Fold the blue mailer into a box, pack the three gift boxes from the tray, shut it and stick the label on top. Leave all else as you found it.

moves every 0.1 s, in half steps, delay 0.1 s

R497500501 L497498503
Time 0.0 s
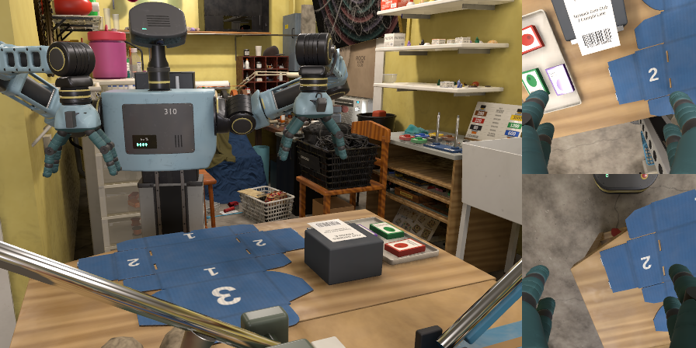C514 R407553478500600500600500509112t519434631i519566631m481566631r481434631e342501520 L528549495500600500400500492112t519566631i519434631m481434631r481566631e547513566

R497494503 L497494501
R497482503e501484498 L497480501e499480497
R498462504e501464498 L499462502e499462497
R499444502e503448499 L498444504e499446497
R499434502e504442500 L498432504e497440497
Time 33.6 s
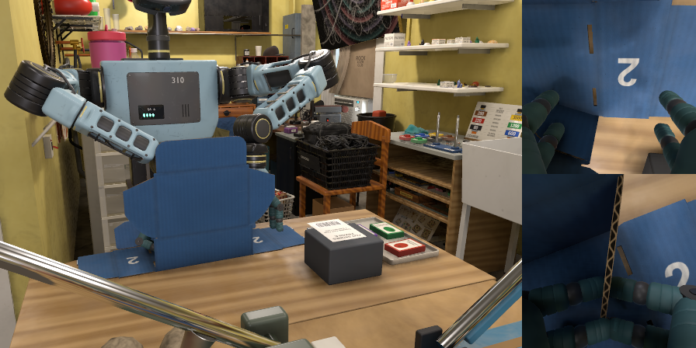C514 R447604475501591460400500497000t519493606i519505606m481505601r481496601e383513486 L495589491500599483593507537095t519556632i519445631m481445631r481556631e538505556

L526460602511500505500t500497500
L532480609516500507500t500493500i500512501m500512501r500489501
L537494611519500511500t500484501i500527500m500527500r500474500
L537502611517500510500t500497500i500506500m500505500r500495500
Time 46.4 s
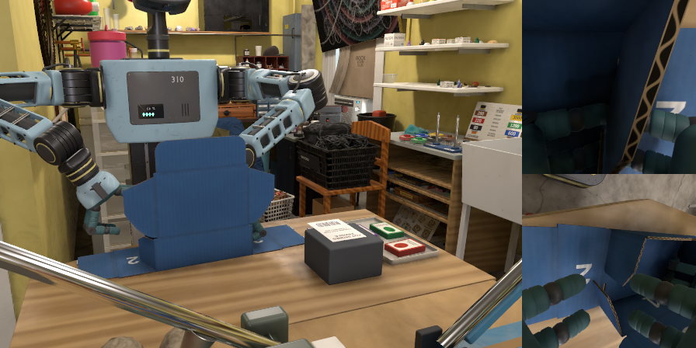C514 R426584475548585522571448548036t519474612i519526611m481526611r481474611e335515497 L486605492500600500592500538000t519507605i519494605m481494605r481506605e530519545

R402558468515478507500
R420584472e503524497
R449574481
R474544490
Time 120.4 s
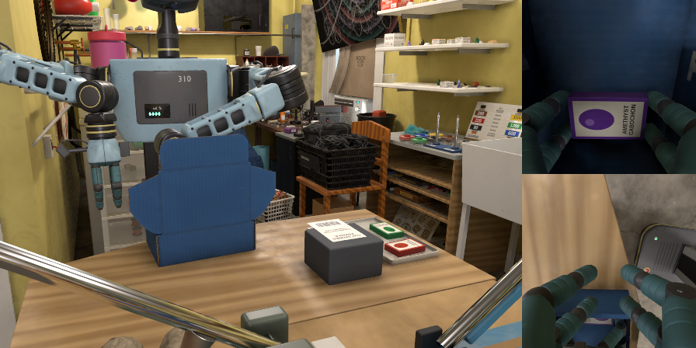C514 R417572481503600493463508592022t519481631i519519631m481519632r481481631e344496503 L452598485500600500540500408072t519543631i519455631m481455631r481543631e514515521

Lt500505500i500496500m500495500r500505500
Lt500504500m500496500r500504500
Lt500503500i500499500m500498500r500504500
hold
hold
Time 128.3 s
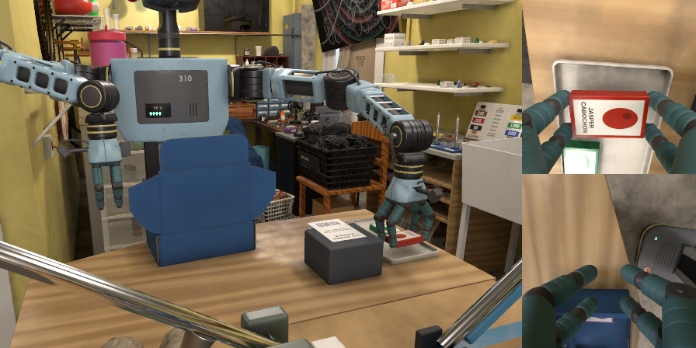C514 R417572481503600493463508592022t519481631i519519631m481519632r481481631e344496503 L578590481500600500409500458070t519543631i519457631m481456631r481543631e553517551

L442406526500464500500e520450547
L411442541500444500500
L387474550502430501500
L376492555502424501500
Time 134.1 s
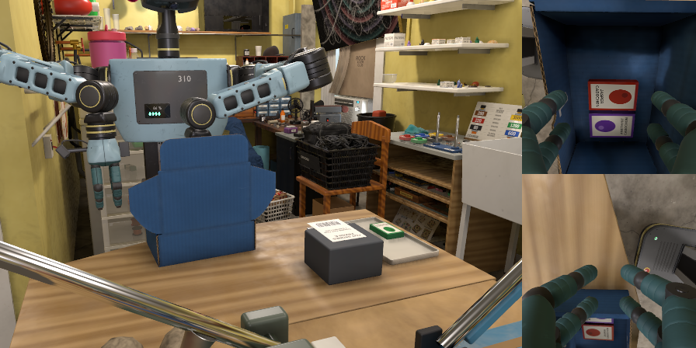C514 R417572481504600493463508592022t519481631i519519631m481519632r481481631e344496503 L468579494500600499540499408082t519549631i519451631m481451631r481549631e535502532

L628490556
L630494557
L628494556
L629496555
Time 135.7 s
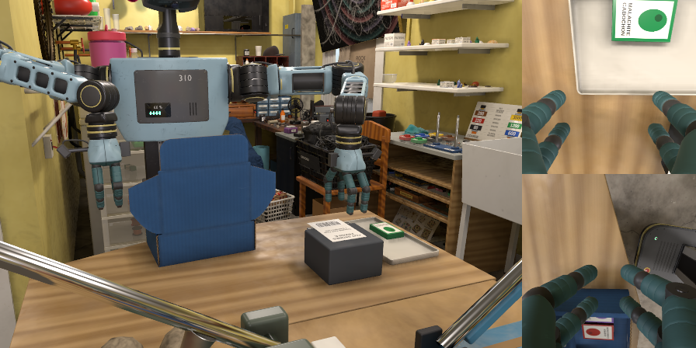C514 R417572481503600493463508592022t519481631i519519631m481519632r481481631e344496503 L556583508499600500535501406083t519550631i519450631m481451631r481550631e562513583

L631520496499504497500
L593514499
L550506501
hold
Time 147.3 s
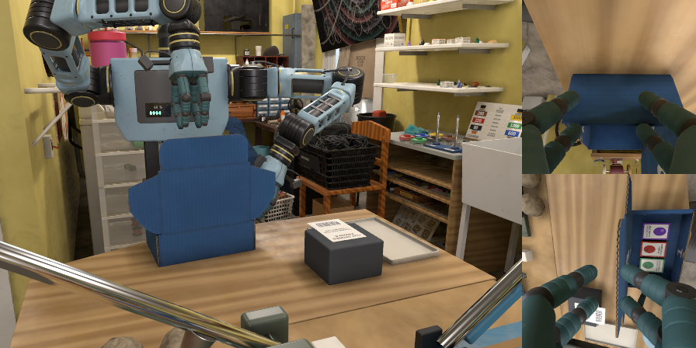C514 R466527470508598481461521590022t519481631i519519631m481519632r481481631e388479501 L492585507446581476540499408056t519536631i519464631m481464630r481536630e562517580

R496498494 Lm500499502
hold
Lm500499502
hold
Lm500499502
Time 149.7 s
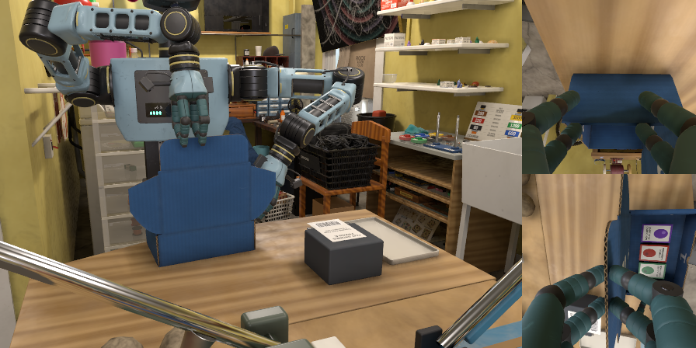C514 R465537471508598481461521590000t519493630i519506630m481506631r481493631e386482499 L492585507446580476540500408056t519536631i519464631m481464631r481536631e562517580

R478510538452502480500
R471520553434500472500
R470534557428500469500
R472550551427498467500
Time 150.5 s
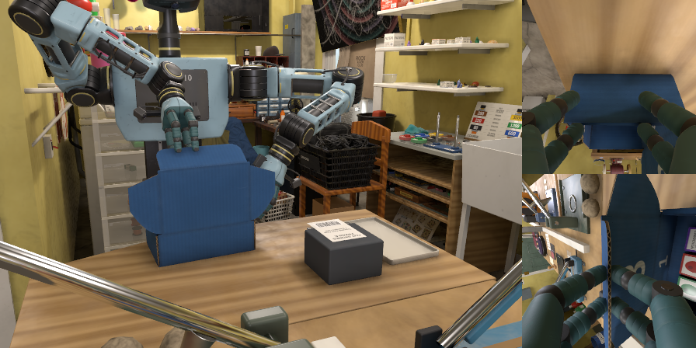C514 R460547484532559426477581554000t519492630i519508631m481507631r481492630e382472505 L492585508446581476540499408056t519536631i519464631m481465631r481537631e562517580

R496530505t500498500i500500499m500500499r500499500 Lr500496500
R497520503t500497500i500502499m500502499r500497500 Lm500497501
R495516502t500491500i500510500m500510500r500490500
R496518500t500488500i500512501m500512501r500488500
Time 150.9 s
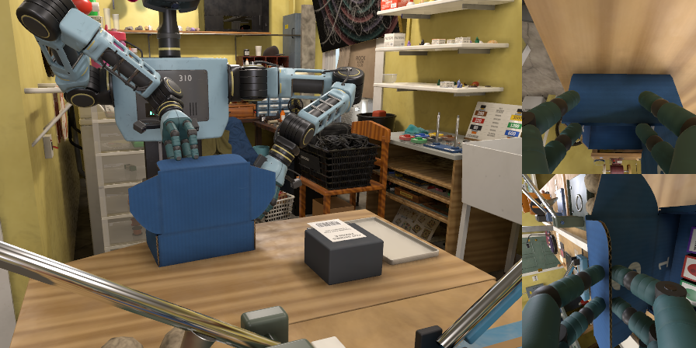C514 R459551485533555423478583551008t519487631i519510630m481510630r481487631e385474504 L492585507446581476540500408056t519536631i519464631m481464631r481536631e562517580

R498520499t500488500r500488500 Lr500497501
R499526497t500491500r500491500
R499536493i500503500m500503500 Lm500497502
R504550482i500497499m500498499r500500499
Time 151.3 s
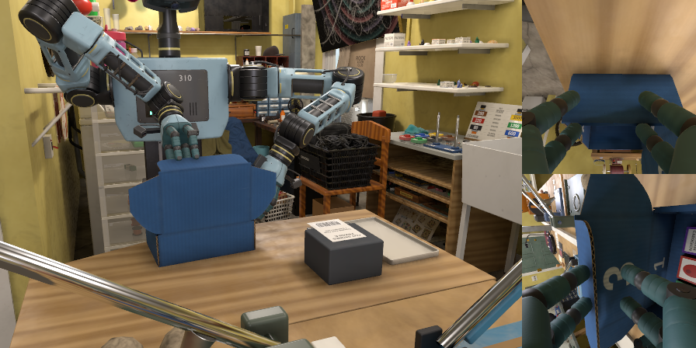C514 R459553486533555423478583551030t519474631i519520631m481520631r481474631e386475504 L492585507446581476540499408056t519536631i519464631m481464631r481536631e562517580

R508554473t500507499i500491497m500491497r500510498e526530486 Lm500497502
R501510489502500501500t500508499r500512498e502502501
R481458507504498500500t500505499i500495499m500495499r500508499e459470517
R443434500520492494500t500497500i500503501m500503501r500498500e373460523
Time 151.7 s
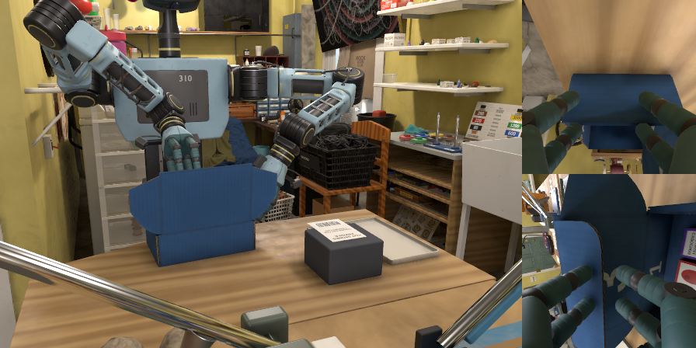C514 R460558483533556424478583551019t519478630i519513629m481513629r481479630e389478502 L492585507446580476540500408056t519536631i519464631m481464631r481536631e562517580

R408440475535488490500t500492501i500508502m500508502r500491501
R384456451550484483500t500491501i500509502m500510502r500489501e245526539
R378470440556480479500t500499501i500502501m500502501r500497501e238580554
R388484431561478477500t500499500i500503500m500503500r500498500e276620558
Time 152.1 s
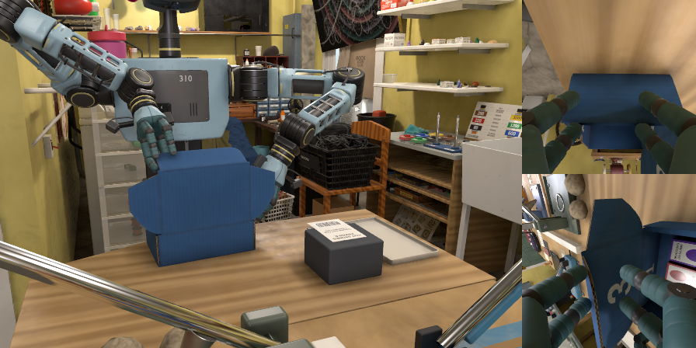C514 R445549480541568439479572566032t519471631i519519631m481520631r481472630e361474506 L492585507446580476540500408056t519536631i519464631m481464631r481536631e562517580

R404500421564476474500t500495500i500513500m500512500r500494500e340634548
R428522412568474472500t500495500r500495500e414616520
R447542403571474471500m500511500 Lr500497501
R464556400571474471500
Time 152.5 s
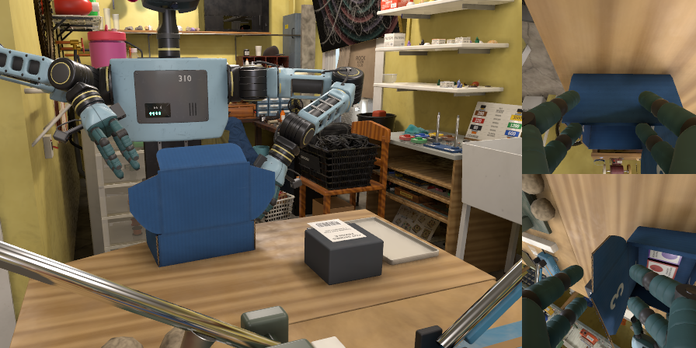C514 R430550468557578473477546585046t519468631i519529631m481529631r481468631e331494514 L492585507446581476540500408056t519536631i519464631m481464631r481536631e562517580

R473562400571474471500
R480564400571474471500
R485564403566474471500
R507576417554480474500
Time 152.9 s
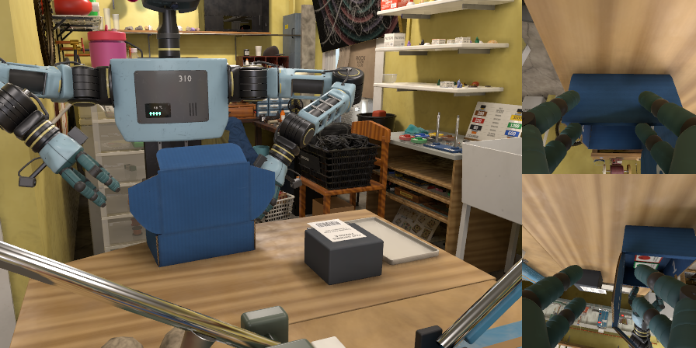C514 R426561453569571515468512594049t519467631i519532631m481532631r481468631e338506504 L492585507446581476540500408056t519536631i519464631m481464631r481536631e562517580

R529588436538488480500
R533572462520494489500 Lm500498501
R522544481
hold
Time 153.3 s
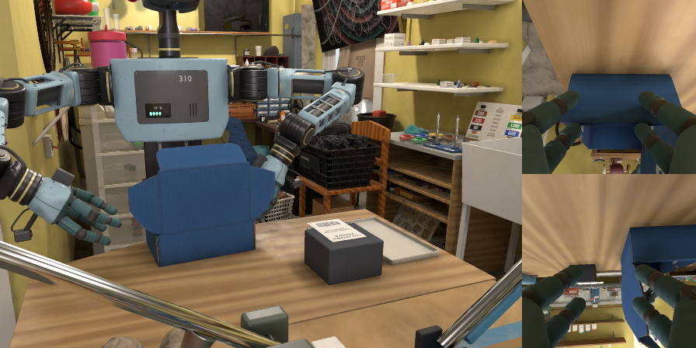C514 R429573443574557535460496592049t519467631i519532631m481532631r481468631e360520493 L492585507446581476540499408056t519536631i519464631m481463631r481535631e562517581

Lm500499501r500499501
R498502499
hold
R510500511
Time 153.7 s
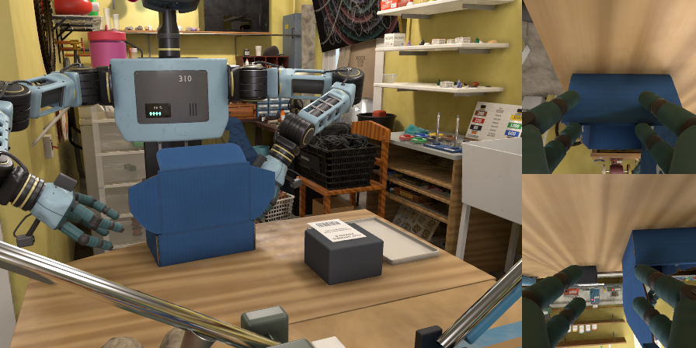C514 R430574443574558534461496592049t519467631i519532631m481532631r481468631e362522493 L492585507446581476540499408056t519536631i519464631m481464631r481536631e562517581

R535498538496500498500
R543498564
R528496579 Lm500499501
R509498586499500497500e429478525
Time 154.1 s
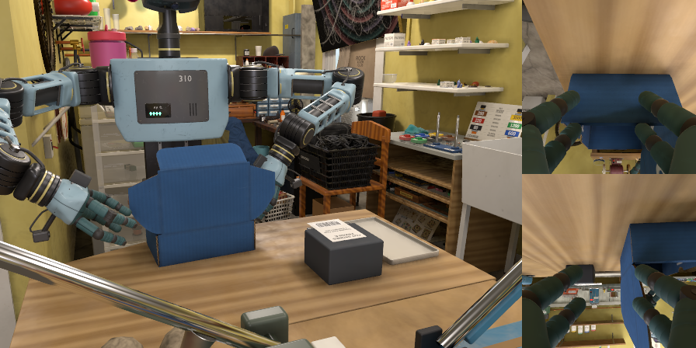C514 R435574449574558533461498592049t519467631i519532631m481532631r481468631e358521494 L492585507446581476540499408056t519536631i519464631m481463631r481536631e562517581

R509498586 Lm500499502r500499501
R524498581t500502500i500497500m500498500r500503500
R547500570t500506499i500491499m500493499r500509499 Lm500500502
R567500550t500509499i500486498m500489499r500514498
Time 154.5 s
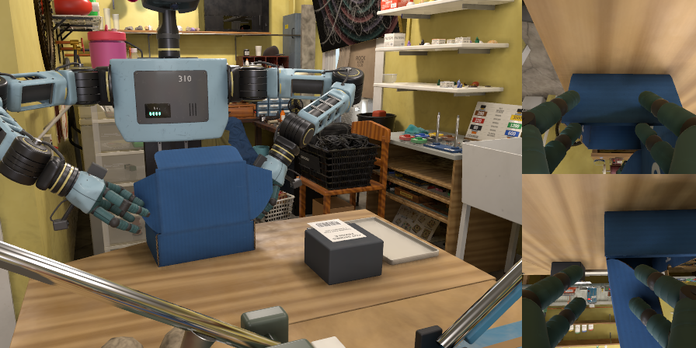C514 R439573464575557533461498592045t519469631i519530631m481526630r481470631e348517498 L492585507446581476540499408056t519536631i519464631m481464631r481536631e562517581

R578500527t500512497i500483496m500486497r500517496
R573502509500500500500t500511497i500485496m500487497r500515496
R548502500t500498501i500505502m500506502r500495502
Rm500512504r500489503
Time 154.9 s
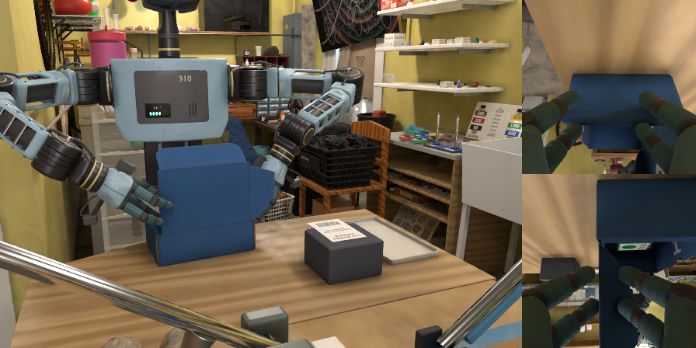C514 R450573467575557534460498592018t519481628i519515628m481515627r481484628e354517495 L492585507446581476540500408056t519536631i519464631m481464631r481536631e562517581

Rm500515505r500487504 Lm500499501
Rt500509501i500491501m500504502r500508502
Ri500489500m500501500r500511500
Rt500512500i500488500r500513500 Lr500499500
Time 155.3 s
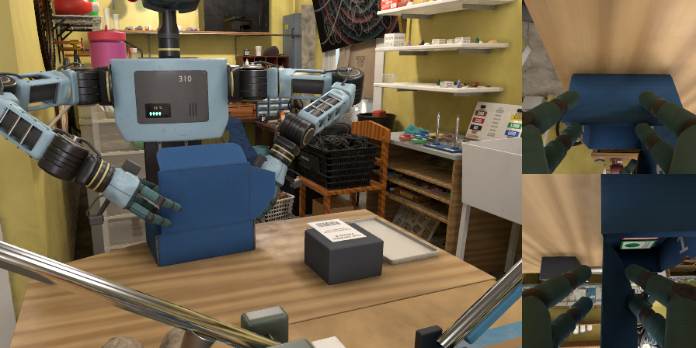C514 R451573467575557533460498592026t519479631i519521631m481528632r481478632e354517495 L492585507446581476540499408056t519536631i519464631m481464631r481536631e562517580

Rt500499499i500500499m500495498r500502498
Rt500500499i500497498m500489498r500504498
Rm500489498
Rt500505499i500493498m500487498r500507498 Lr500498501
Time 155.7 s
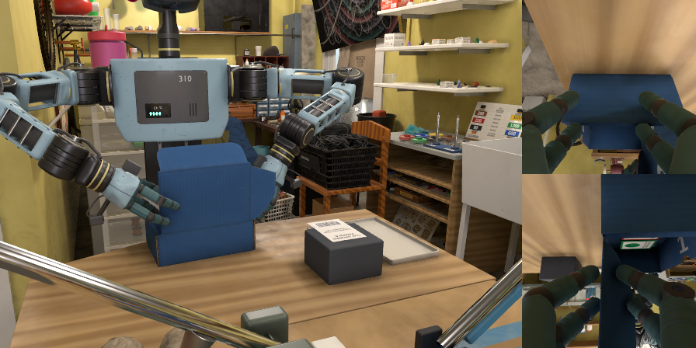C514 R452573467575557533460498592014t519483630i519514630m481525631r481485630e354517495 L492585507446581476540500408056t519536631i519464631m481464631r481536631e562517580

Ri500494498m500488497r500508497
Rt500505498i500493498m500488497r500509497
Rt500505498i500493497m500488496r500510496
R498500499t500506498i500493497m500489497r500511496 Lm500499502
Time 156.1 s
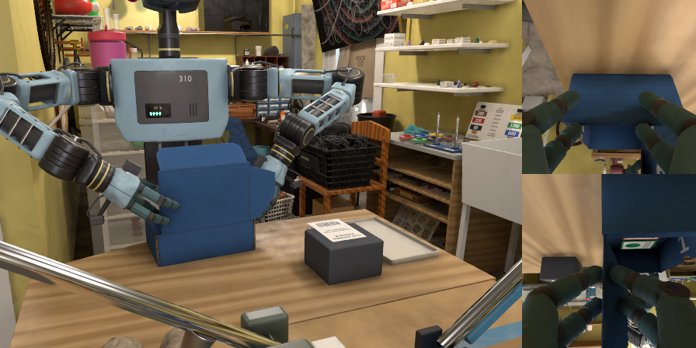C514 R452573467575557533460498592004t519488629i519508628m481517630r481488630e354517495 L492585507446581476540500408056t519536631i519464631m481464631r481536631e562517580

Rt500506498i500492497r500511496
Rt500506498i500491496m500491497r500511495
Rt500506498i500490496r500510496
Rt500504499i500492497m500497499r500507497
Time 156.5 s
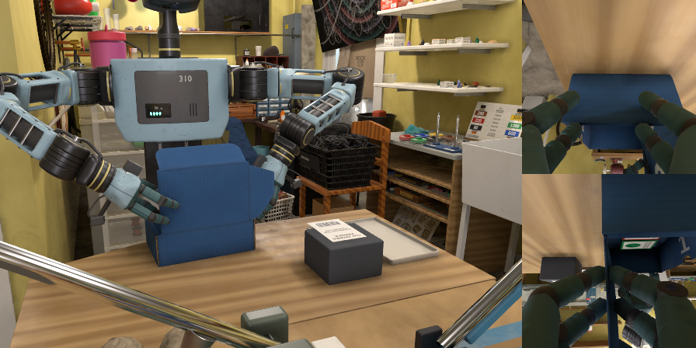C514 R452573467575557533461498592000t519491629i519507628m481512629r481492629e354517495 L492585507446580476539500408056t519536631i519464631m481464631r481536631e562517580

Rt500505499i500491496m500495499r500508497
Rt500505498i500490495m500494498r500509496
Rt500502499i500494497m500499499r500504498
Rt500501500i500497499m500499500r500502499
Rt500501500i500499500m500500499r500500499
Rt500498500i500502500m500502500r500498500 Lr500499501
Rt500496500i500504500m500504500r500496500
Rt500492500i500510500m500508500r500491500
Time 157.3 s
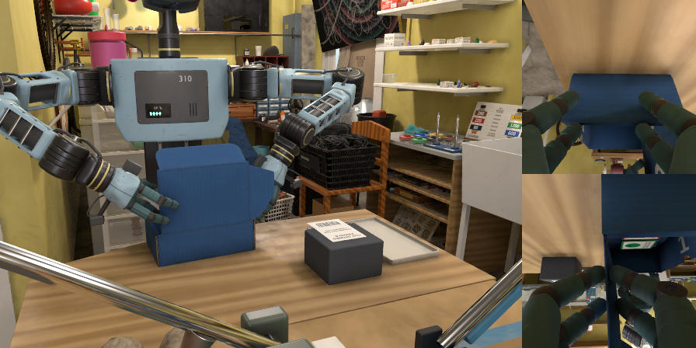C514 R452573467575557533461498592002t519490630i519508629m481514629r481490629e354517495 L492585507446581476539500408056t519536631i519464631m481464631r481536631e562517580

Rt500490501i500512501m500509501r500489501
Rm500510501 Lm500499501
Ri500506501m500509501
Ri500503501m500507501
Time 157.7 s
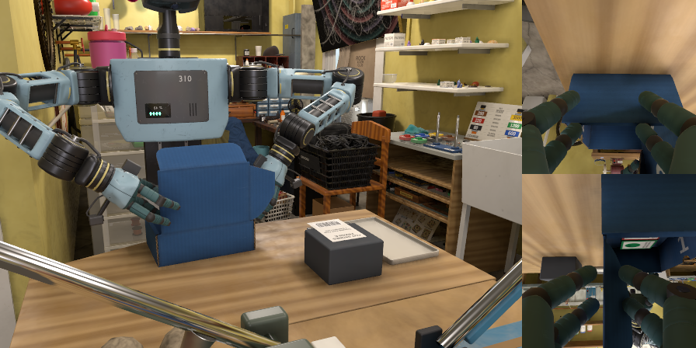C514 R451573467575557533460498592022t519480630i519518630m481523630r481481630e354517495 L492585507446581476540500408056t519536631i519464631m481464631r481536631e562517580

R497502501t500499501r500499501
Ri500502501m500502502
Rm500500502
R498500499t500495500i500506501m500504501r500495500
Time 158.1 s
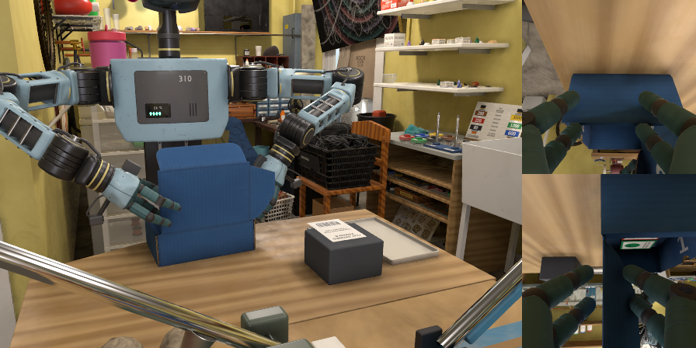C514 R451573468575557533460498592028t519478631i519521631m481530631r481478631e354517495 L492585507446581476540500408056t519536631i519464631m481464631r481536631e562517580

R496500498 Lr500498501
Rm500503499
hold
R480500495t500497500i500504500m500503499r500496500
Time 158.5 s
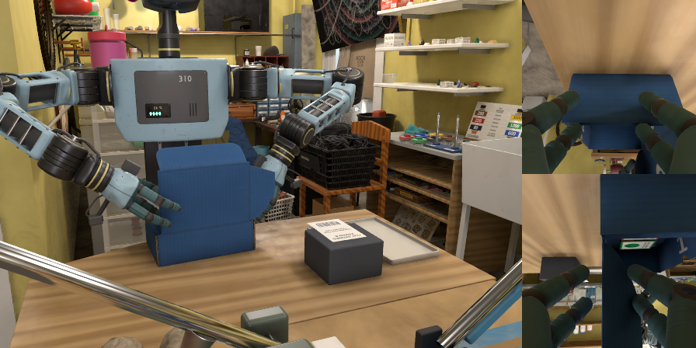C514 R451573467575557533460498592037t519473631i519526631m481533632r481474631e354517495 L492585507446581476540500408056t519536631i519464631m481464631r481536631e562517580

R443500489t500497500 Lr500498501
R406494475 Lr500498501
R384486460m500499500e447490524 Lr500499501
R391484468497500507500t500493500i500507500m500502500r500493500 Lr500499501
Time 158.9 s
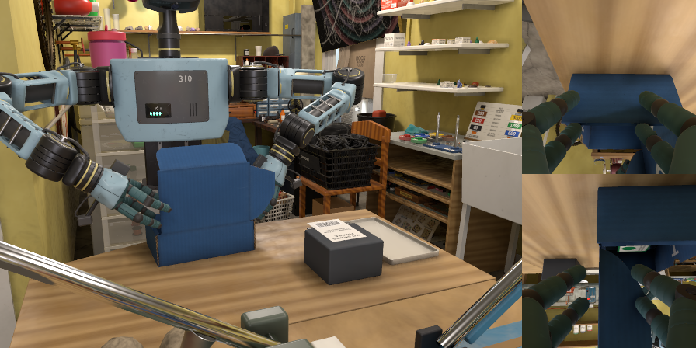C514 R444573466575557533461499592043t519471631i519529631m481536631r481471631e349517497 L492585507446580476540499408056t519536631i519464631m481464631r481536631e562517580

R420494503492498518500m500501500 Lr500499502
R454508543487498529500
R485518570484498535500t500498500 Lm500499502
R506522584482500536500
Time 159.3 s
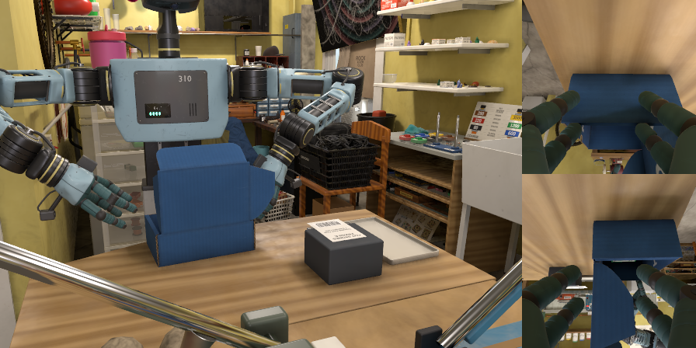C514 R429572467568566530461499592055t519464631i519535631m481537631r481465631e340512502 L492585507446581476540499408056t519536631i519464631m481464631r481536631e562517581

R515524588482500534500
R516522576485500528500
R509514548492498518500
Lr500498500
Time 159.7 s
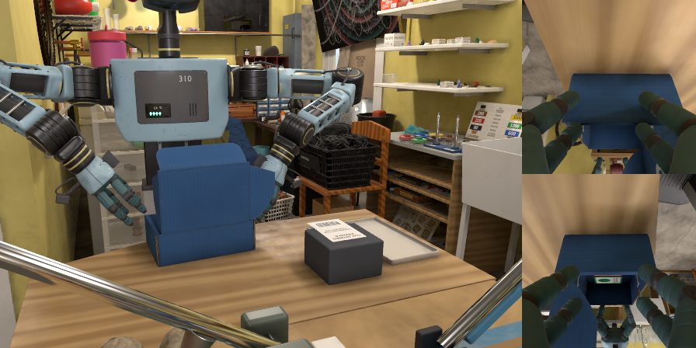C514 R431576479556579523461501592056t519464631i519536631m481537631r481464631e339506504 L492584507446581476540499408056t519536631i519464631m481464631r481536632e562517581

hold
hold
Lm500498501
hold
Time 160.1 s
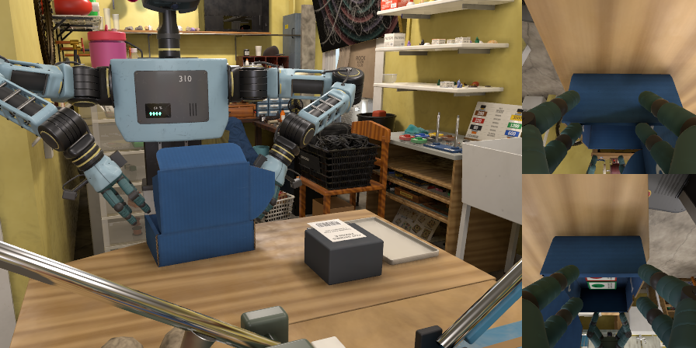C514 R431577482553582523460500592056t519464631i519536631m481537631r481464631e339505503 L492585507446581476540500408056t519536631i519464631m481464631r481536631e562517580

hold
R500502500
Lm500499501
hold
R500502500
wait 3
R504522500 L512490503503500497500
R510540502 L532464502502500501500m500500501r500499500
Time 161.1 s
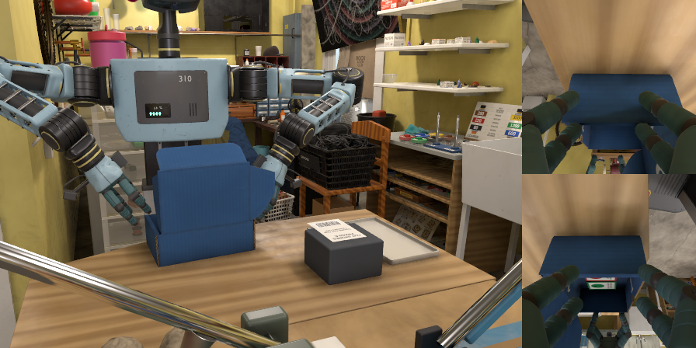C514 R432577482553582523460500592056t519464631i519536631m481537631r481464631e340505503 L492585507446581476540500408056t519536631i519464631m481464631r481536631e562517581

R512548503 L561458486497500512500t500496500i500506500m500506500r500494500
R510542507 L584466470491500524500t500493499i500511499m500512498r500490498
R506534507 L599484457488500532500t500498500i500502500m500503499r500499500
R504528506e516504490 L603494448484500535500
